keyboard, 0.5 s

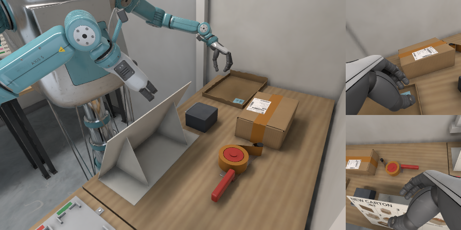R -99 272 565, 11 61 79, 57 61 -55, 53, tips 15 13 125, 21 80 125, 4 81 125. L 220 452 1042, -9 92 -39, -91 8 40, 25, tips 15 -27 124, 21 -67 126, 4 -67 125. Base. Camera 645, -4 57 82, 100 6 0

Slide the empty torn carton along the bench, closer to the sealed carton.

L> a4 f66 w114 i22 e11 l10
